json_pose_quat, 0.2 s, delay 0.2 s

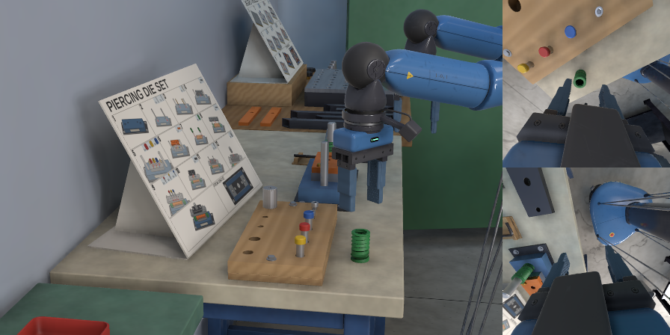R 280 -120 113, 0 0 -100, -99 11 0, 70. L 447 359 102, 0 -1 -100, -77 -64 1, 54. Base. Camera 579 1573 513, 4 -96 -28, -100 -4 -1
{"right": {"position": [0.280, -0.120, 0.113], "rotation": [0.001, -0.669, 0.744, -0.001], "gripper": 0.070}, "left": {"position": [0.447, 0.359, 0.102], "rotation": [0.005, 0.905, -0.425, 0.000], "gripper": 0.054}, "base": [0.000, 0.000, 0.000]}

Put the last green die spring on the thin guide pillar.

{"left": {"position": [0.448, 0.378, 0.075], "rotation": [0.000, 0.913, -0.408, 0.001]}}
